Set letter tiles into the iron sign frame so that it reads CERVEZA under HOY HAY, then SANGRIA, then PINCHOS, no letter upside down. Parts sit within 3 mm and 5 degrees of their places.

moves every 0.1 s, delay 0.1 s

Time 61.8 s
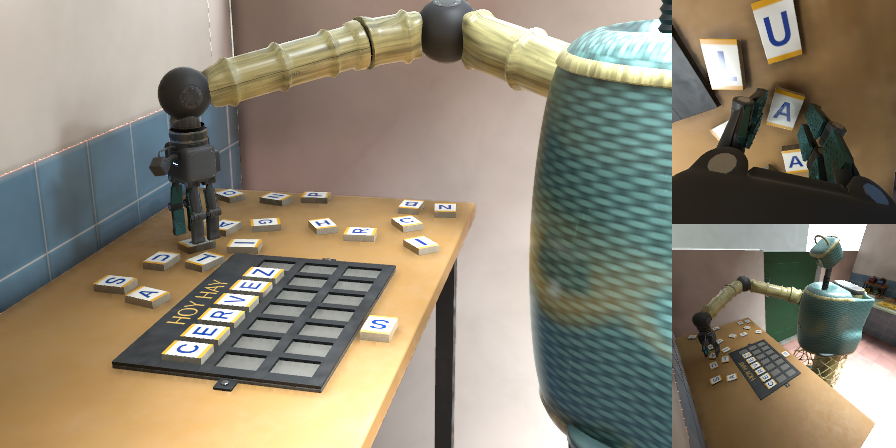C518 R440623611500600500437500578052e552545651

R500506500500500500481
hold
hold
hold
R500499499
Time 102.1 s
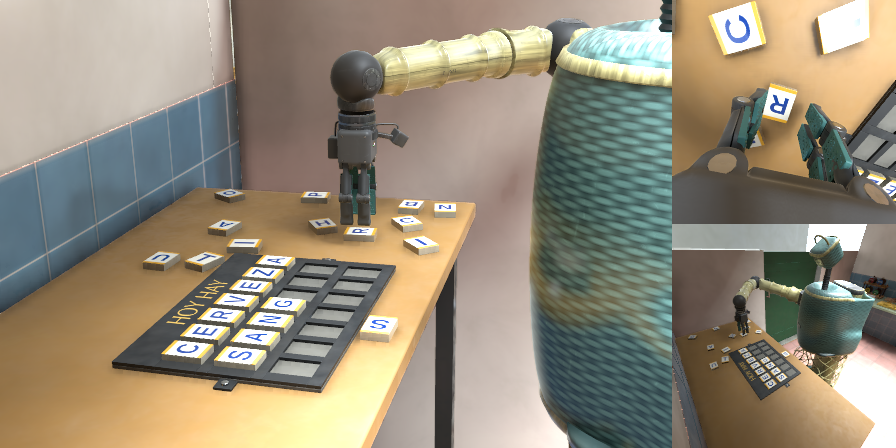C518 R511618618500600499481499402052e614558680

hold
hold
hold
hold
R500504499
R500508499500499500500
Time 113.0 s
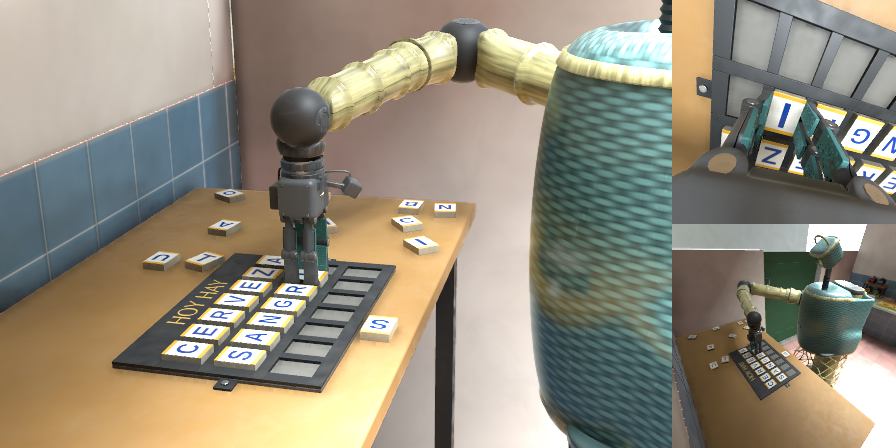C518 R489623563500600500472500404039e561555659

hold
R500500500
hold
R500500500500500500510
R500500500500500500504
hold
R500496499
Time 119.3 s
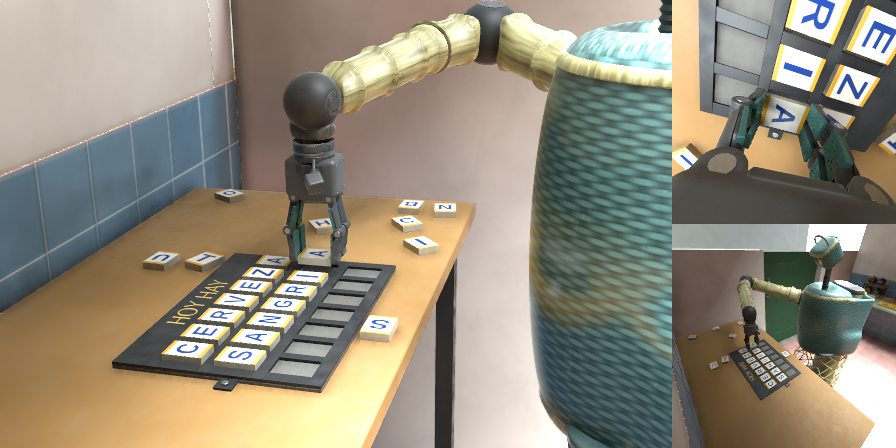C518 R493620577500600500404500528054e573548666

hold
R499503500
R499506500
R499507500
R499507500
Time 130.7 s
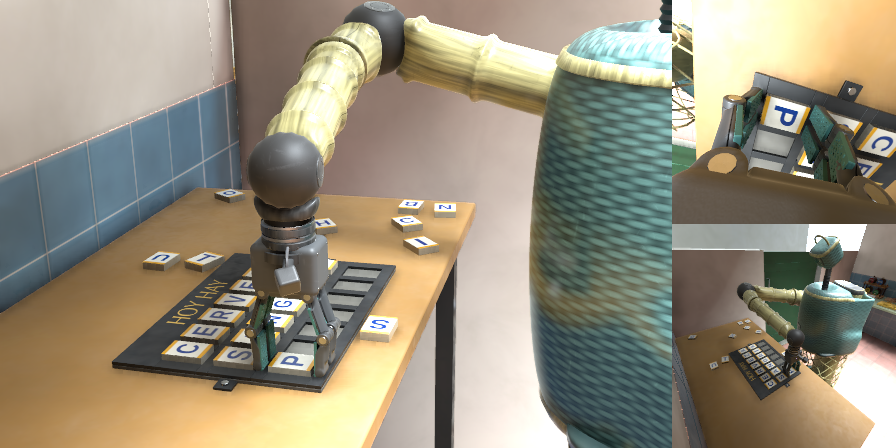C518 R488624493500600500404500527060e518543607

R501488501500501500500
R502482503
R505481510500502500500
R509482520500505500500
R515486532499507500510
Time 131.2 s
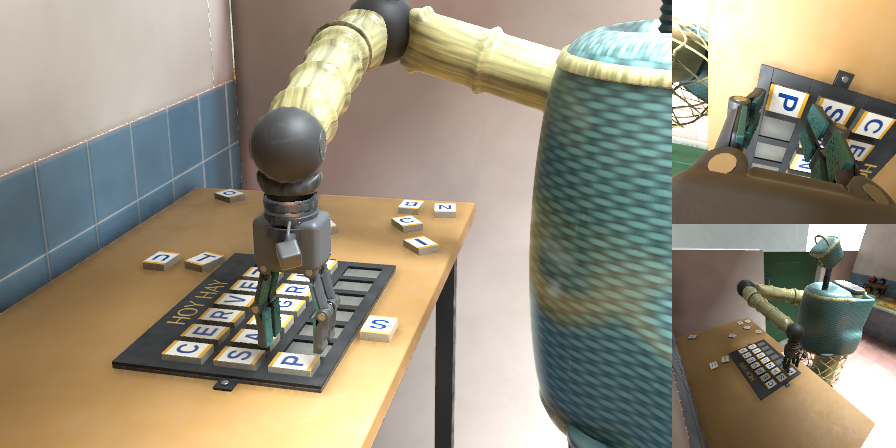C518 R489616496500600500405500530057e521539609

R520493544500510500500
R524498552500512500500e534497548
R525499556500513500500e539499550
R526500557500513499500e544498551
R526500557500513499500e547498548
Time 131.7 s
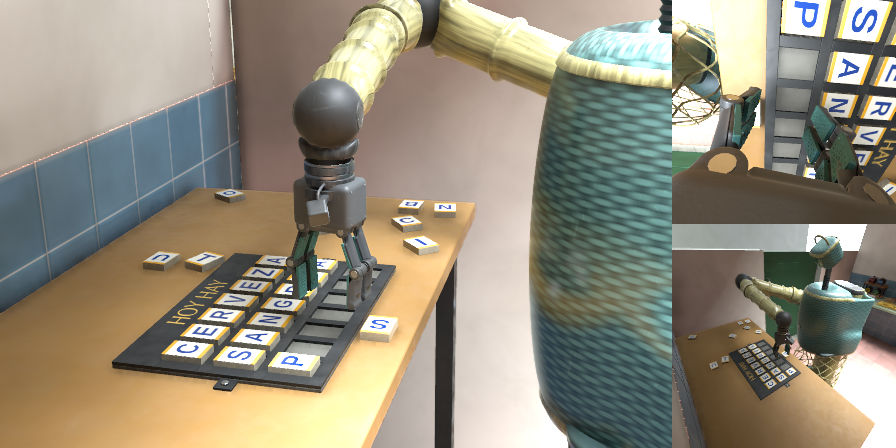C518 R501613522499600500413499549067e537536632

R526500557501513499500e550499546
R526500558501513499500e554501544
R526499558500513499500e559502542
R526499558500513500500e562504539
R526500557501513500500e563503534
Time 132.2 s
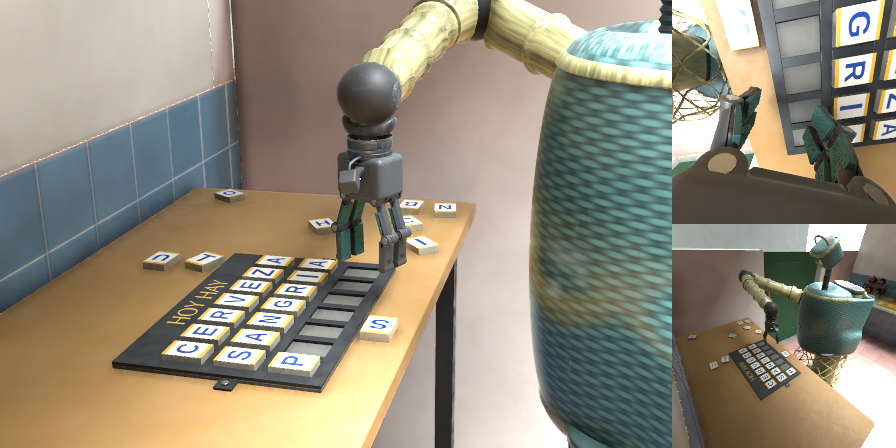C518 R514613554499600499427500569067e566536658

R525500557501513499500e565505531
R525500557500513499500e569508528
R526501557500513499500e570509523
R525503554501512499500e565512518
R522506550501511500500
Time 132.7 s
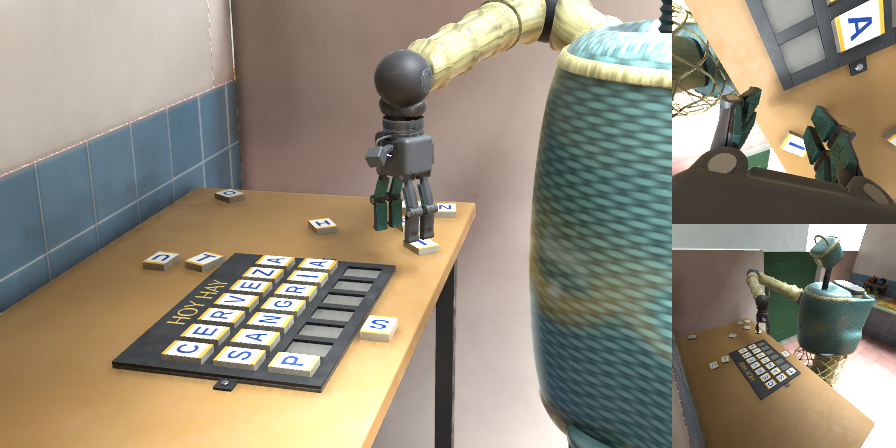C518 R530613588500600499448500585067e610541677

R517509541501509500500
R513511531501507499500
R508510519501505499500
R504507510
R502504504
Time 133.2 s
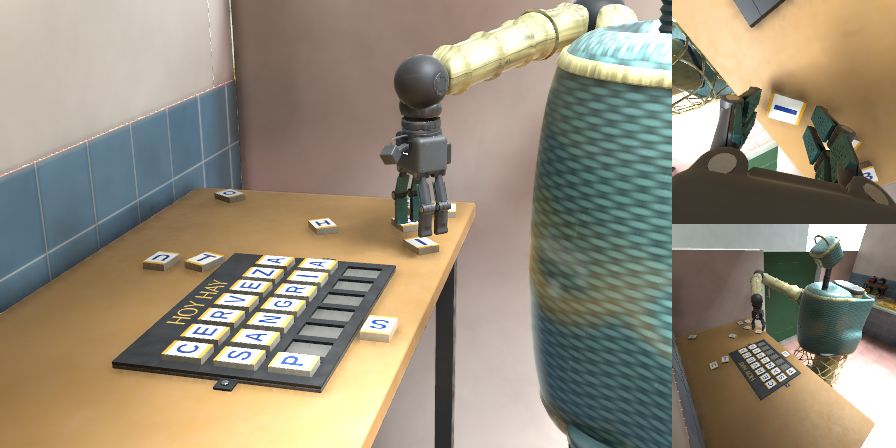C518 R536618603500600500458500591067e627546680

hold
hold
R499500499
hold
hold
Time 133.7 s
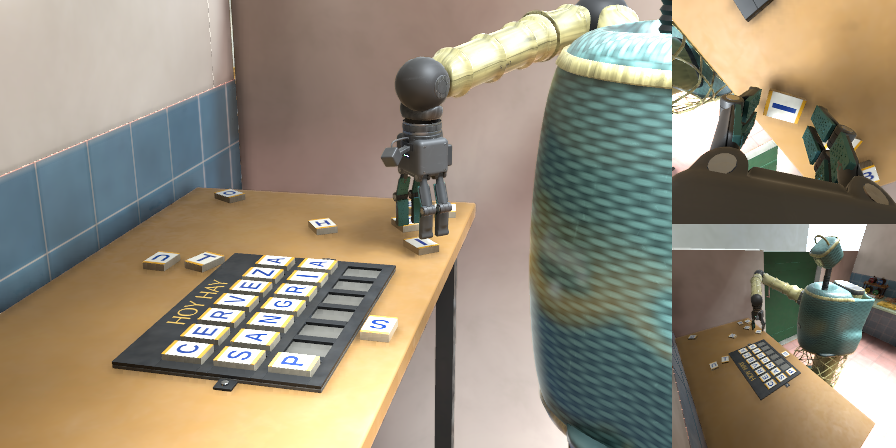C518 R536619603500600500458500591067e628546680

R500504500
R500509500500501500500
R500513499
R499513499e497510502
R499509499
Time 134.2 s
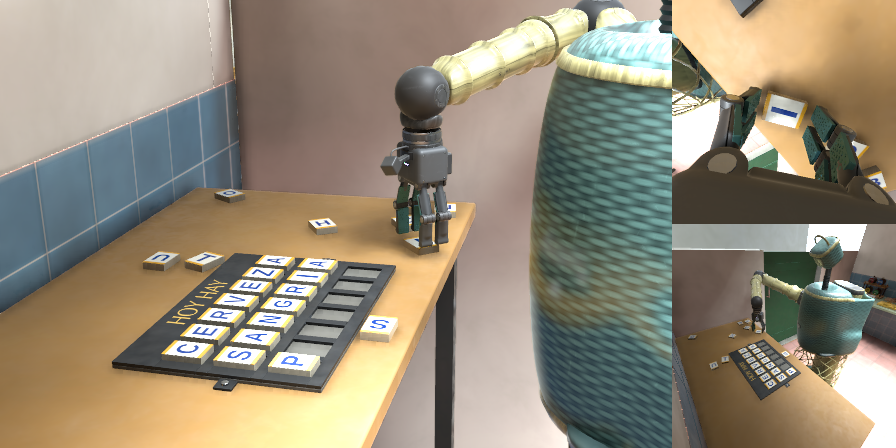C518 R536623603500600500459500591067e627548680

R500505500500500500481
R500502500
hold
hold
hold
R500496499
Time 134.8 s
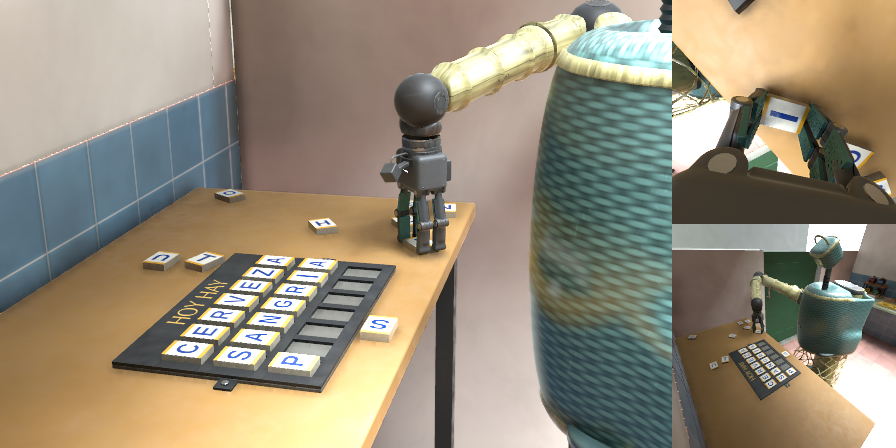C518 R536625603500600500459500591054e627550680

R500490499
R499483497500499500500
R497479494500498500500
R493479485500496500500
R488482474500494500500
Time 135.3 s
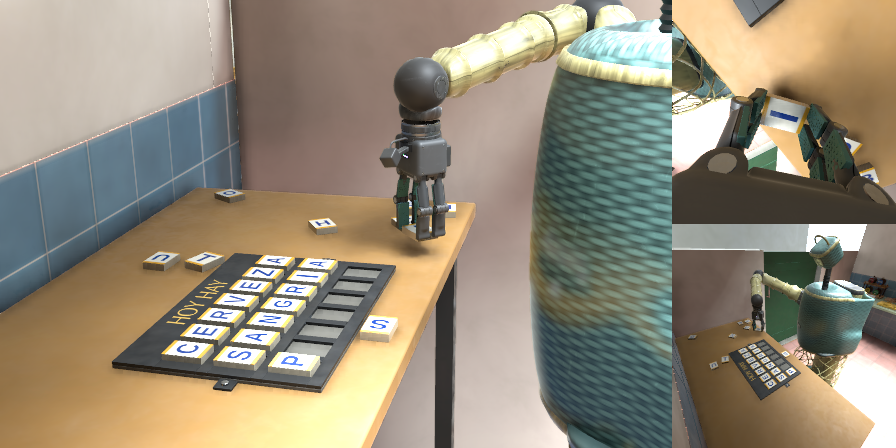C518 R535617600500600500456500590054e624545679

R481489461500490500500e453487492
R477495452500488500500e440490488
R474499447500486500500e432492483
R473500444500485500500e429492478
R473500442499485500500e430492473
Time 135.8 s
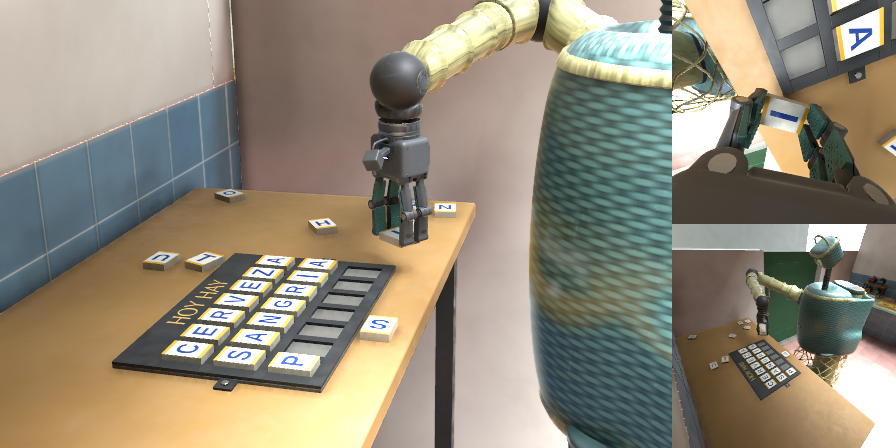C518 R524614577500600501439500579054e599539674

R473500442499486500500e433495470
R473500443499486500500e435498466
R473501443499485500500e438499463
R473500443500485501500e442499461
R473500443500485501500e445501458
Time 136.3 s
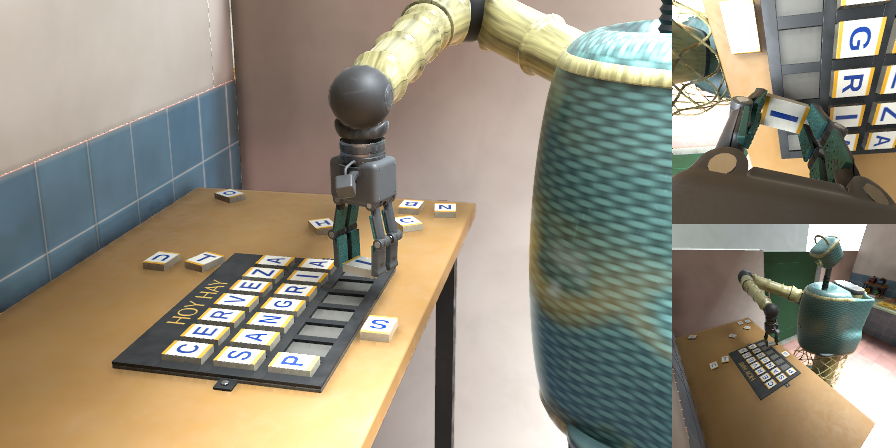C518 R508614543501600501418500557054e556536651

R473501443499486501500e449502456
R473502445499486500500e454503456
R475505449499486500500e459506457
R478508454500488501500e465509461
R483510465500491501500e474509470
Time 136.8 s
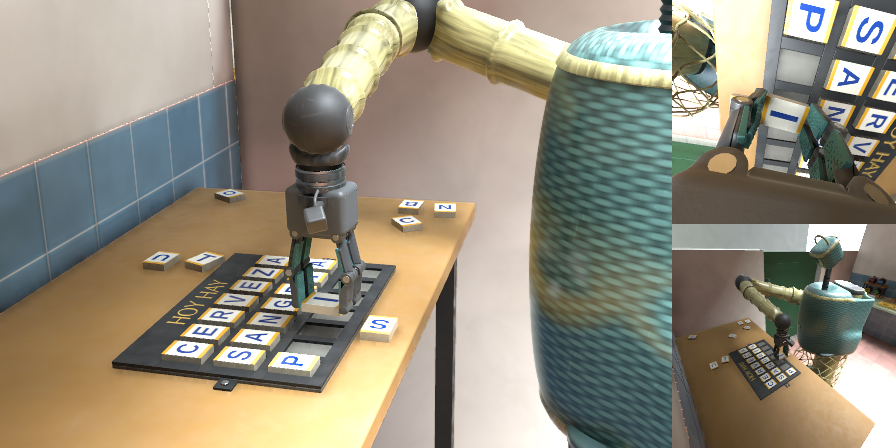C518 R496615516501600500407501536054e535537631

R488510475499494501500
R492508487499496501500
R496506495
R499503498
hold
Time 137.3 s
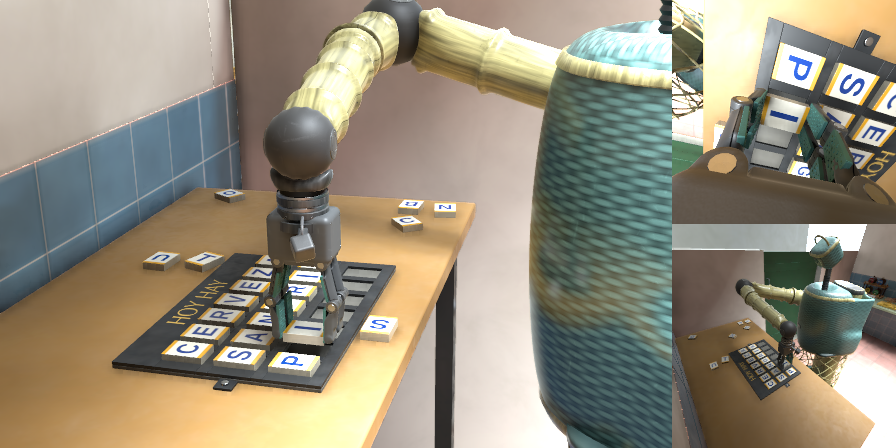C518 R491619506500600500404500528054e526541620

hold
hold
R500503500
R499506500
R499507499
R500507499
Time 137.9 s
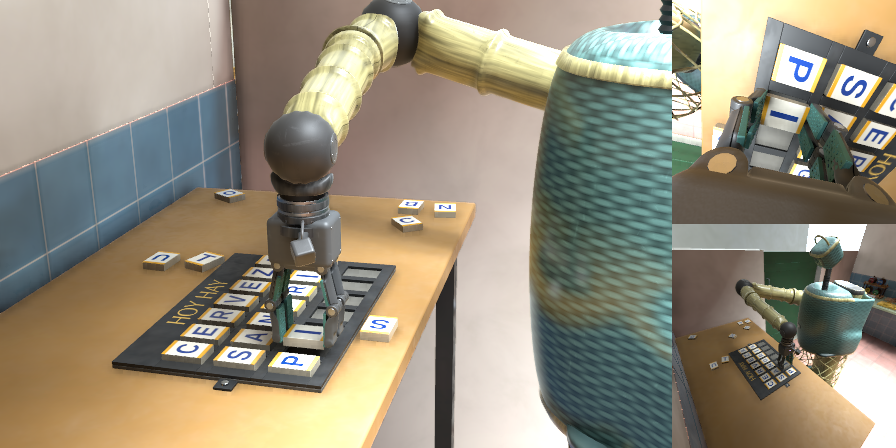C518 R491621506500600500404500528054e526542619

R501506500
R500504501
R500502500
R500501500
hold
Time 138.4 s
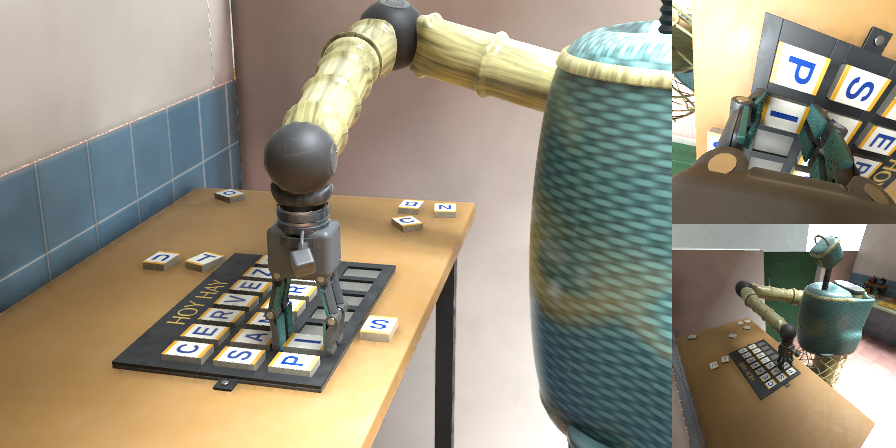C518 R491624506500600500404500528054e525543619

hold
R500500500500500500510
R500500500500500500504
R500498500
R500494500
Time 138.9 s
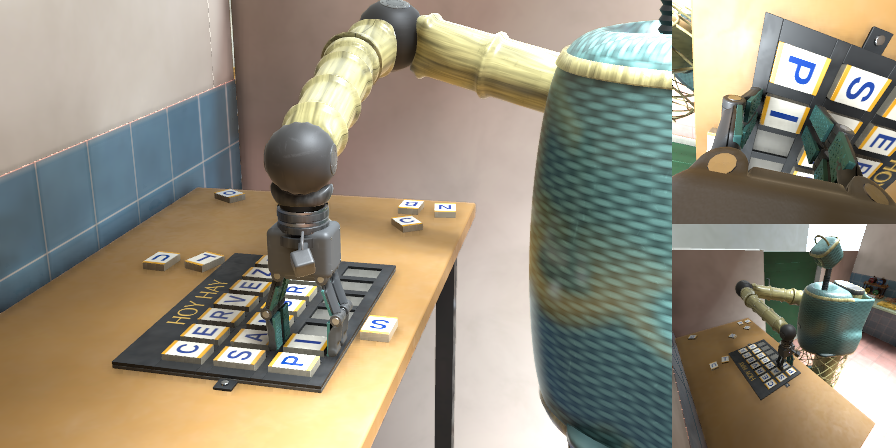C518 R491624506500600500404500528060e525543620

R501488501
R502483503
R505481510
R509482521
R514486536500499500494e525496532
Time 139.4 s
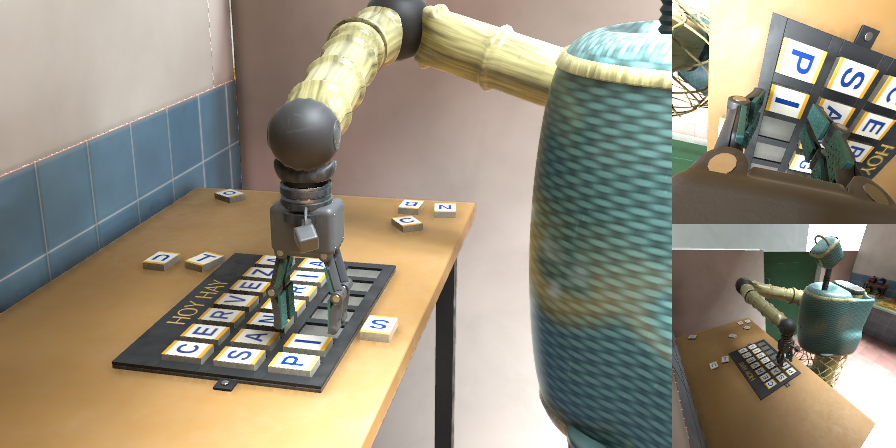C518 R493616509500600500404500527058e528539622

R521492548500498500500e534502543
R524498556500498499500
R526500560500498499500
R526499561500498499500
R527499562501498500500e559505548
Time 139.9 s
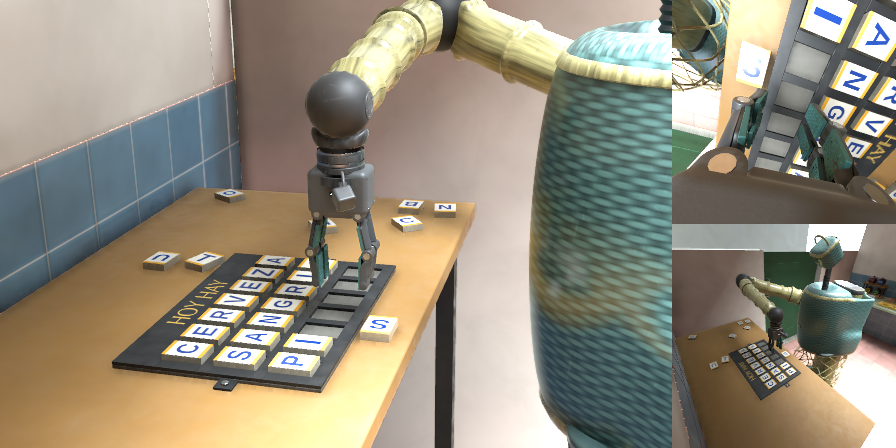C518 R506613541500600499403500524052e554539651

R527500563501498500500e562509544
R526501562500498499500e565509540
R526500562500498499500e569508536
R526500562501498499500e570511532
R526500562501498499500e572511527
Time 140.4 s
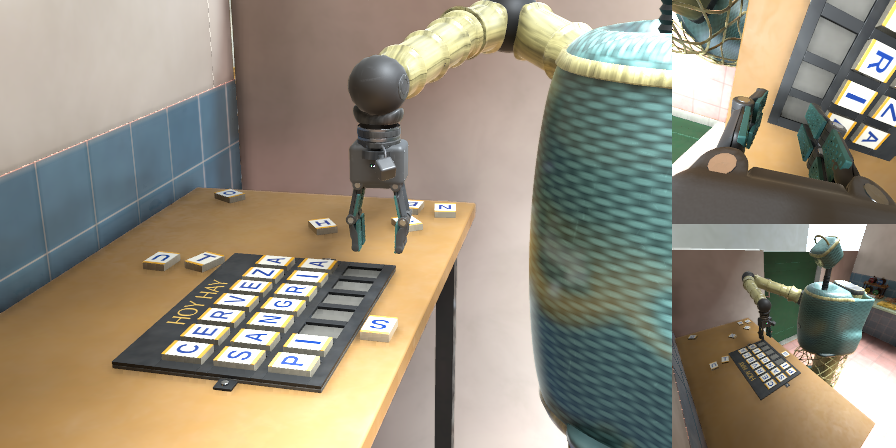C518 R519613572499600499402500521052e583543669

R526500562501498499500e573511522
R526500562501498500500e575512517
R526500561500498500500e573513511
R526500562501498499500e570513507
R525500562501498499500e567514503
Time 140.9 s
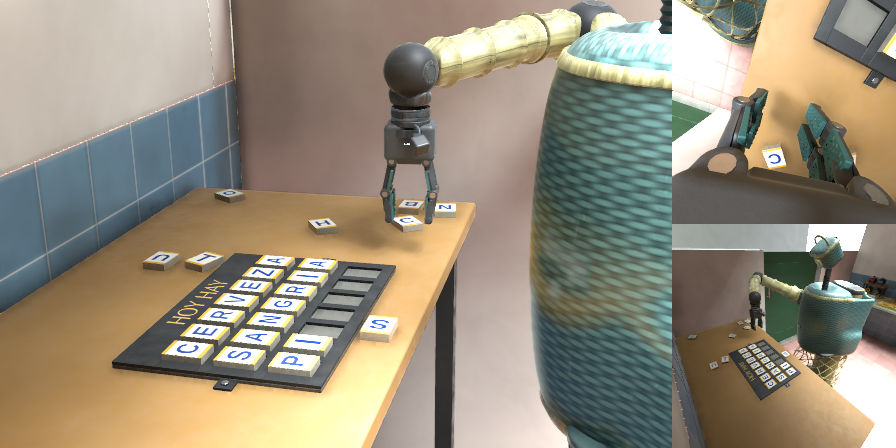C518 R534613609500600499401500516052e631552681

R525500562501498500500
R526501562501498500500
R524503559501498499500
R521506553501498499500
R517509545e535513494
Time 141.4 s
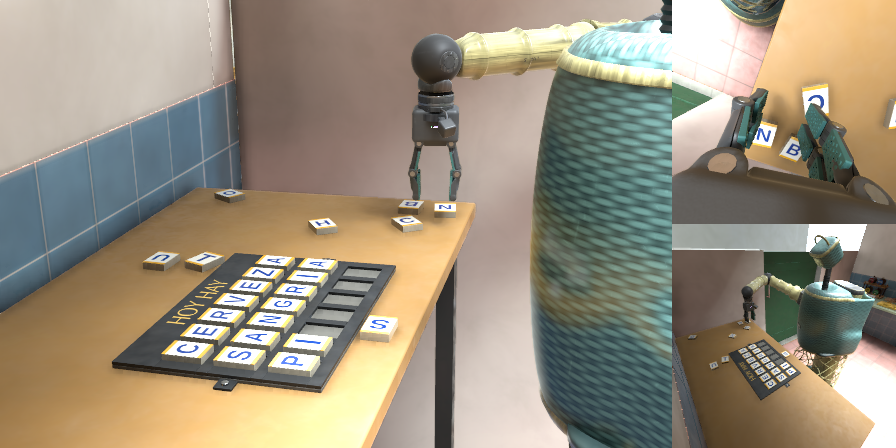C518 R546614638500600499401500513052e658557679

R514511534501499500500
R509510522
R503507511
R500504504
R500502501
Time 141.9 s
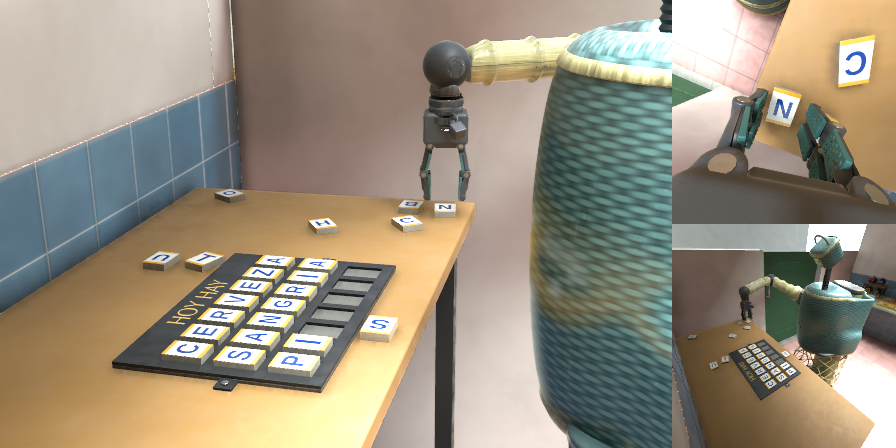C518 R552619652500600500401500512052e670562677

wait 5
R500499499
hold
hold
R499500499
hold
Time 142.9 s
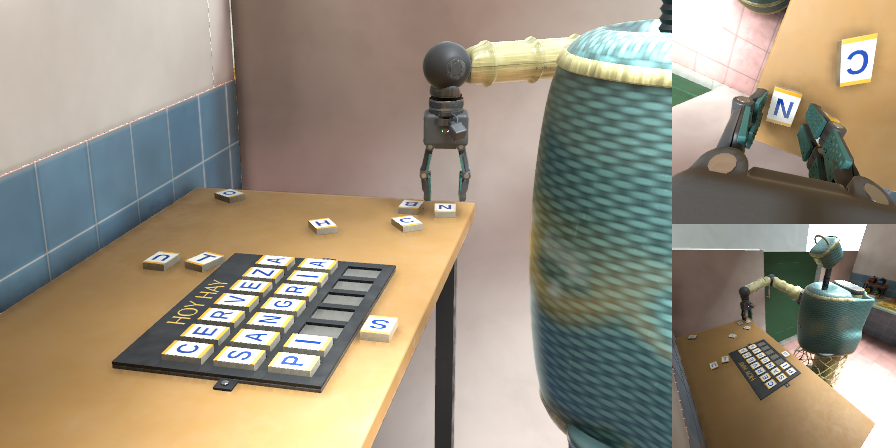C518 R552619652500600500401500512052e670562677

hold
R500504499
R501508500
R501511500
R500512500
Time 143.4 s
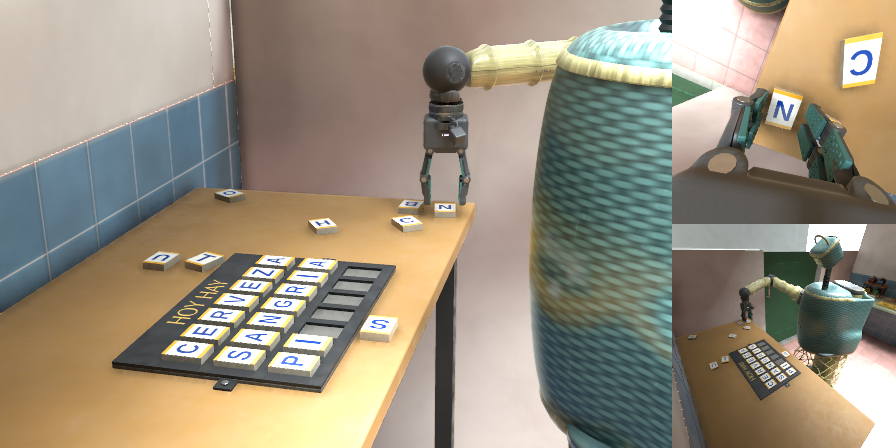C518 R552621652500600500401500512052e670562677

R500510499
R500505499500500500481
hold
hold
R499500500
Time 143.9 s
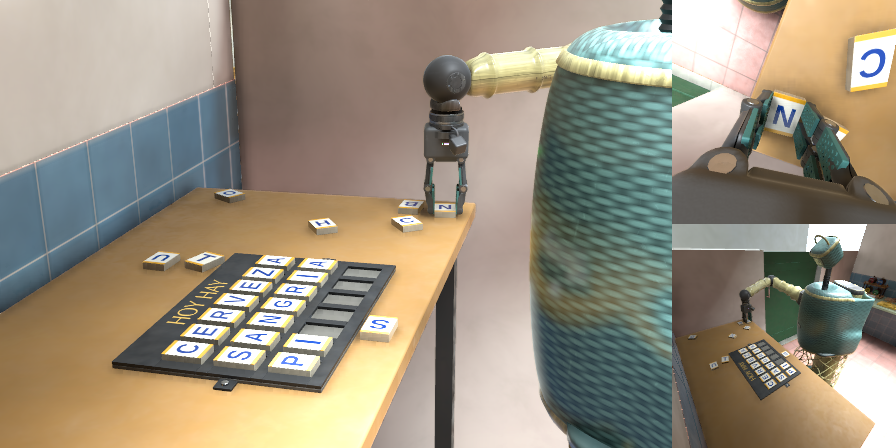C518 R552625652500600500401500512039e670563677

R499499500
R500495499
R500490499
R499483497500499500500
R497478493500498500500
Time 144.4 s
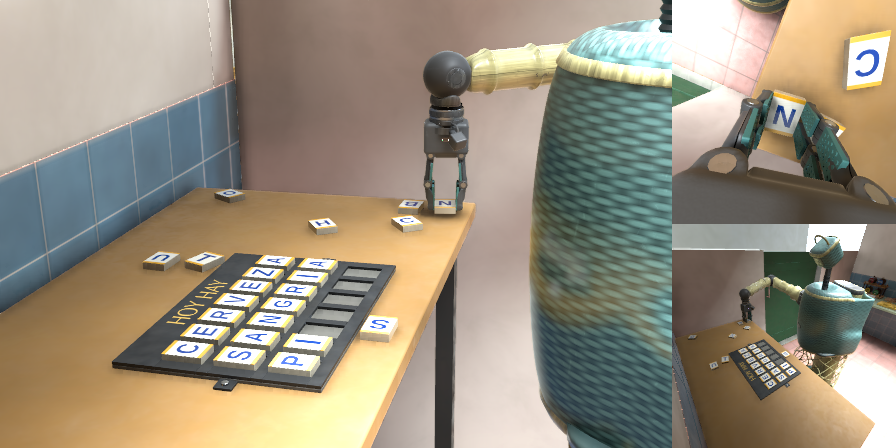C518 R552621652500600500401500511039e670562677

R492478483500495500500
R487481471500492500500e478493505
R482489458500487499500e467494508
R477495447500484499500
R474499441500482500500
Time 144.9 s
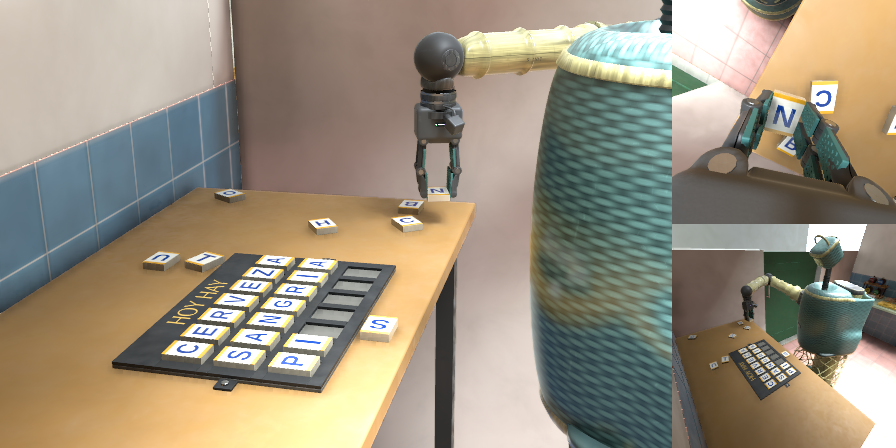C518 R546613637500600500400500495039e661558679

R473500438499481500500
R473500437499481500500e436490503
R472500438499481500500e432493500
R472500438499481500500e429491495
R473500437499481500500e426492490
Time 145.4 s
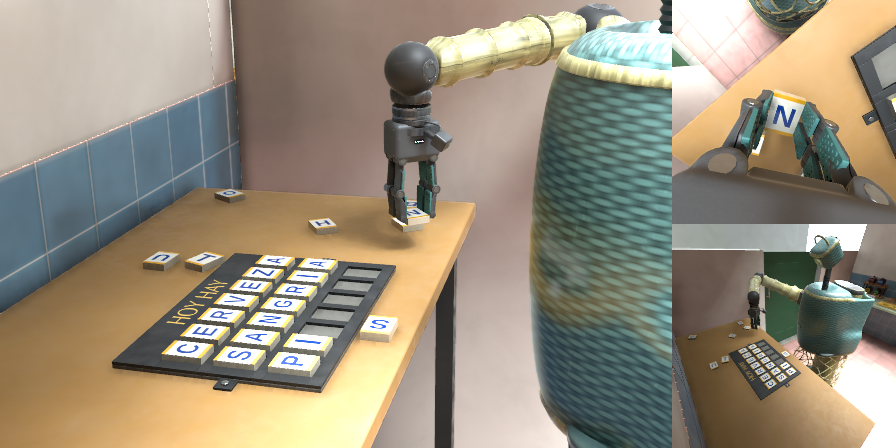C518 R531613603501600500408501461039e627552681

R472500437500481501500e426493486
R472500438499481501500e426492479
R472500438499481500500e427492475
R472500438499481500500e428495470
R472500438499481500500e430499466
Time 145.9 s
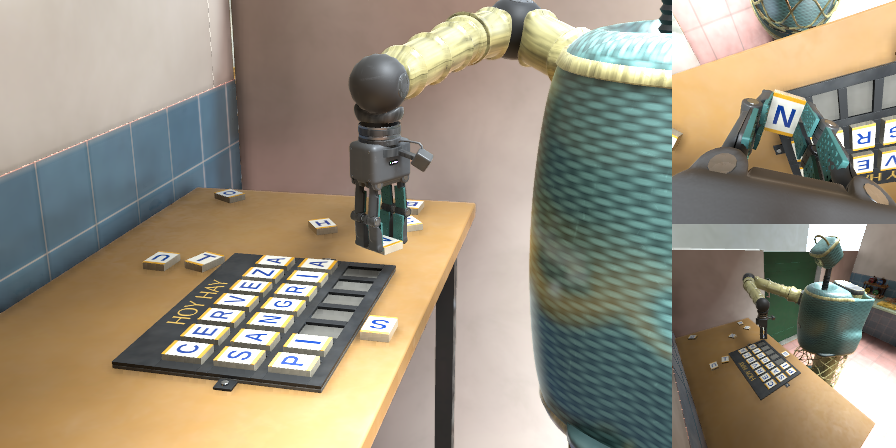C518 R516613569501600501428501431039e586547671

R473500438499481501500e434499462
R473501438500481501500e436498457
R473502439500481501500e440500454
R474504443499483500500e448505457
R477507450499485500500e456508460
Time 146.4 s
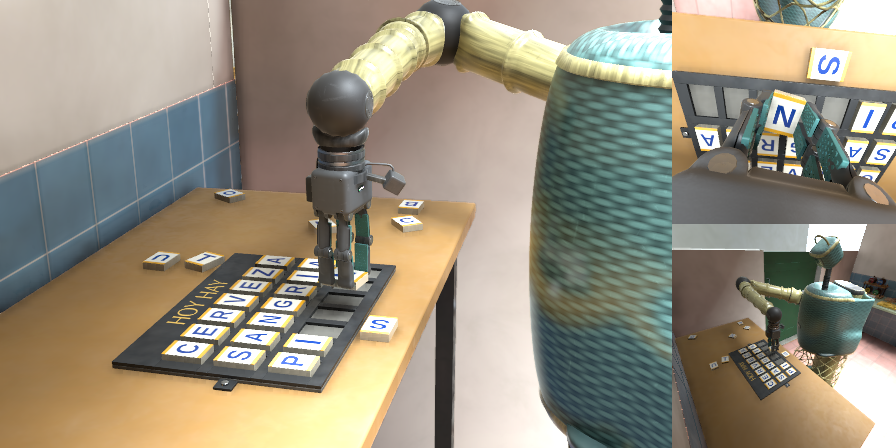C518 R501614533501600501459501409039e544546644

R482510461499488501500
R487510472499492501500
R492508485499495501500
R496506494
hold
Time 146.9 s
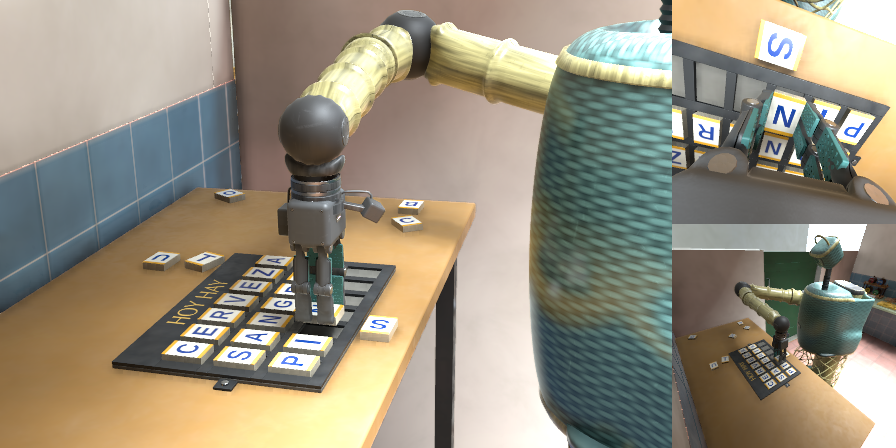C518 R495618519500600500472500404039e533549633

hold
R499500500
hold
R500500500
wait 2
R501500501
hold
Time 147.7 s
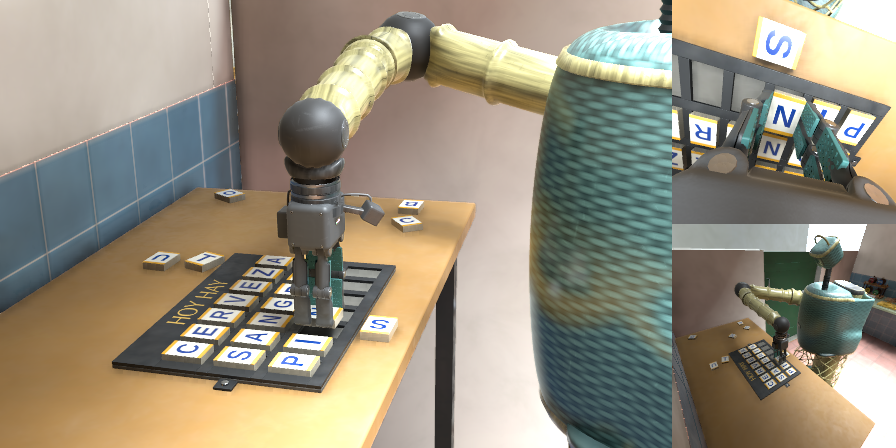C518 R495619519500600500472500404039e533549633

hold
hold
R500502499
R500506499500499500500
R500508499
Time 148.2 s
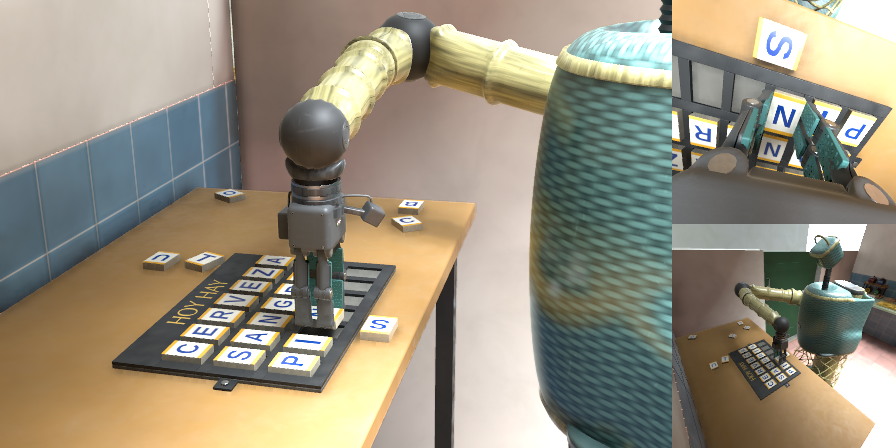C518 R495620519500600500472500404039e533550633

R500508499
R500506499
R500504499
R500502500
hold
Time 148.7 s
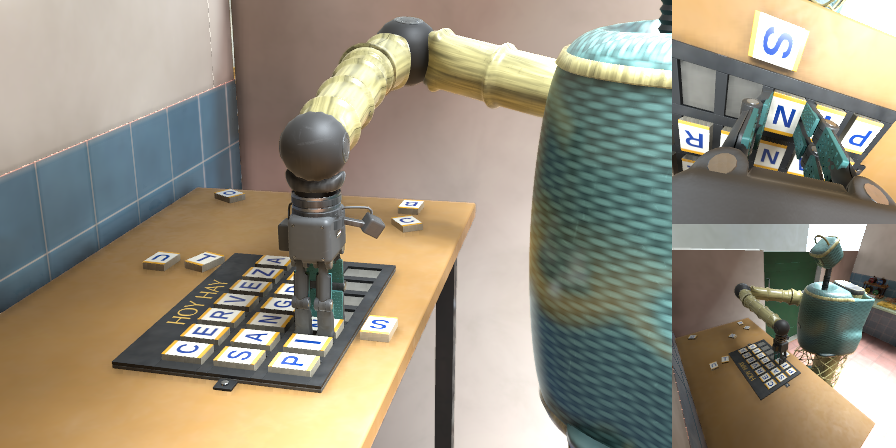C518 R495623519500600500473500404039e533551633

hold
hold
R500500500500500500510
R500500500500500500504
R500498500
R500494499
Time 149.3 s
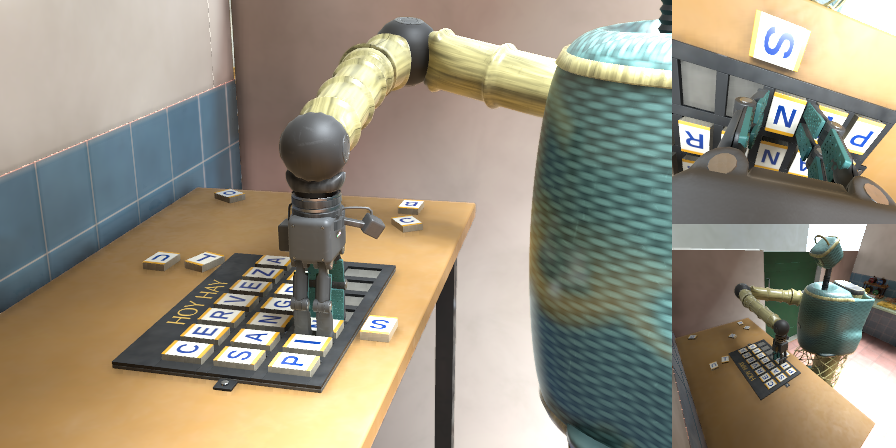C518 R495623519500600500473500404043e533552633

R501488500
R501483503500501500500
R503481511500503500500
R507483521500505500500e518493519
R512487533500508500509e527496528
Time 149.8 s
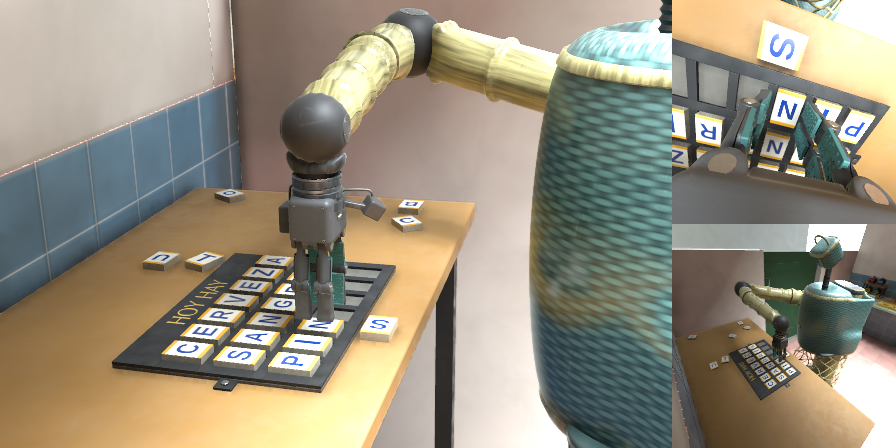C518 R496616522500600500470500405043e537547637

R516493546500511500500e537498536
R518497554500513499500e546499542
R520499558500514499500e551500541
R520500558500514500500e555503540
R520500559501514500500e558503538
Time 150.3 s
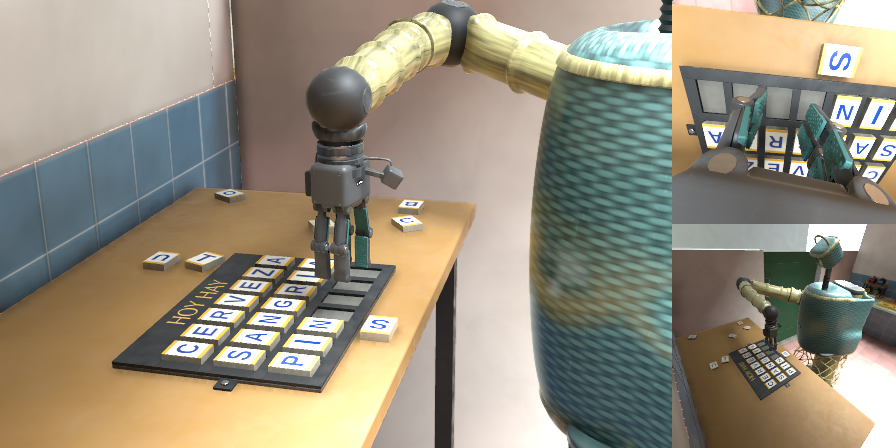C518 R504613546500600499452500412052e556547655

R520500559501515499500e559503534
R520500559500515499500e562502530
R519500559500514500500e563504526
R520499559501514500500e563507523
R520499559501514500500
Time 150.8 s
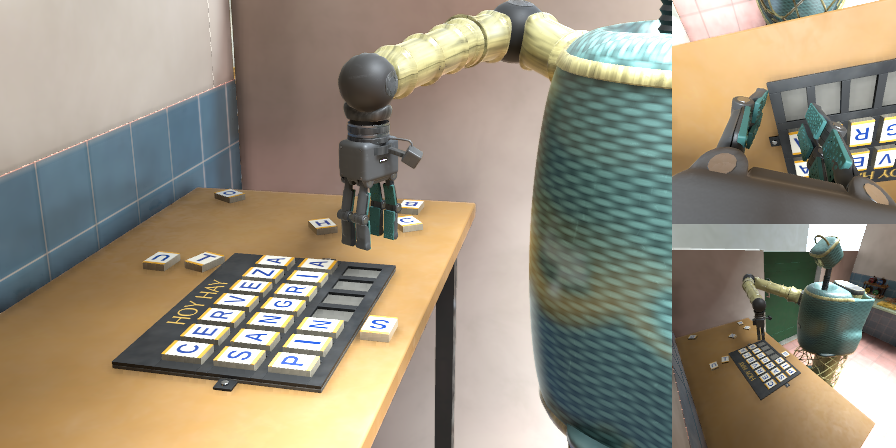C518 R516613582499600499428499430052e597550676

R519500559501514499500
R519500559501514499500e560506511
R518500558501515500500e558509508
R518503555500514500500e554510505
R517506551500512500500e547510502
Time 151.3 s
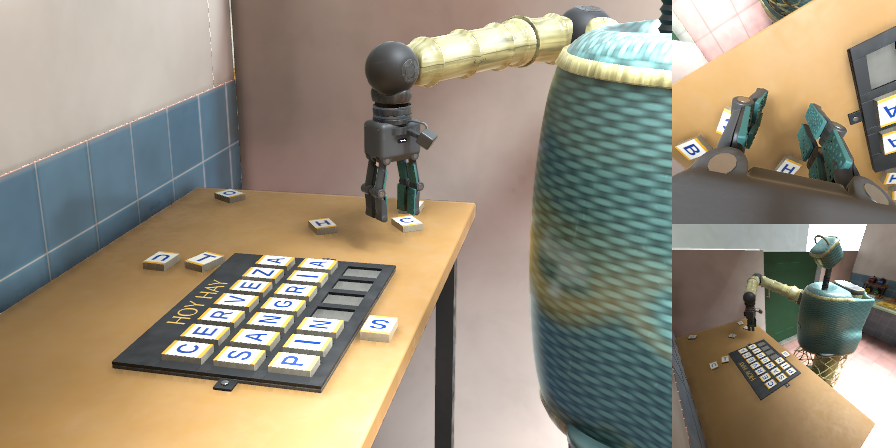C518 R525613611500600500413499450052e624553681

R513509543501510499500e535510501
R510511532501508499500
R506510520501505500500
R502507510
R500504503501501500500
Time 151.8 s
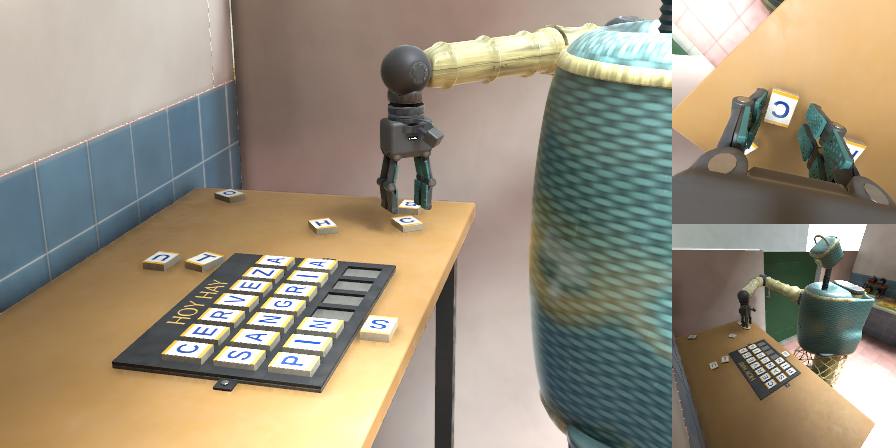C518 R532618632500600499406500466052e642558681

hold
hold
hold
hold
hold
R499499499
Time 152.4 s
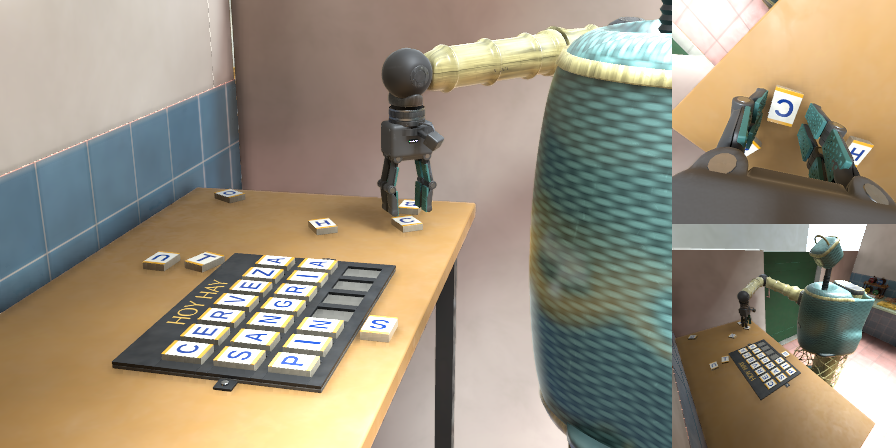C518 R532619633500600500406500467052e643558681

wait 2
R500500499
hold
R500501499
R500504499
R500508500
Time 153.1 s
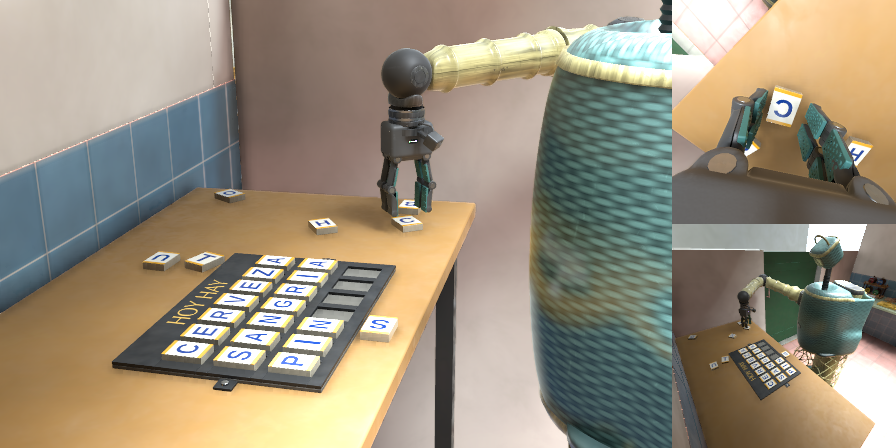C518 R532619633500600500406500466052e642558681

R500512500
R501513500
R500509499
R500504499500500500481
R500502499
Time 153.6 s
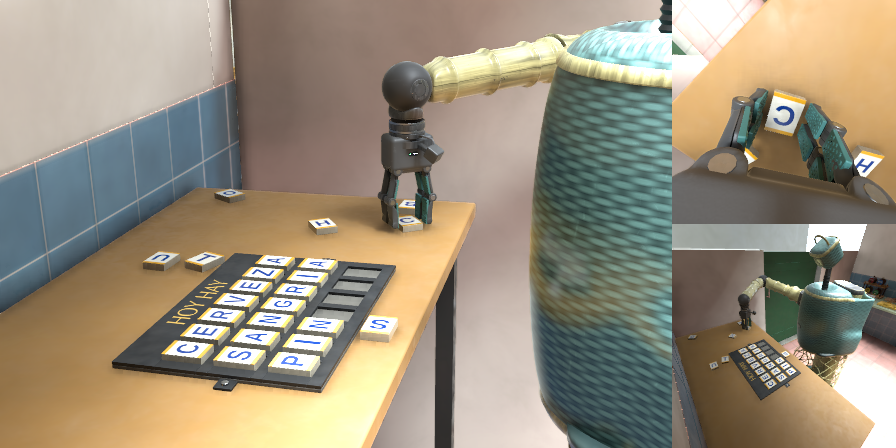C518 R533625633500600500406500466052e642560682

hold
R499500500
R499499500
R500495500
R500490499
